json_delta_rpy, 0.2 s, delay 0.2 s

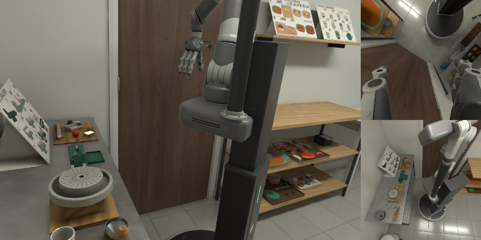R 389 -339 341, 0 0 -100, 0 100 0, 152, tips 0 -92 176, 30 90 178, 0 90 178, -30 90 178. Base. Camera -328 941 529, 49 -81 -32, -84 -54 8

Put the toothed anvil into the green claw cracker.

{"base": {"forward": 30.4, "left": -0.4, "turn_left": -1.6}}
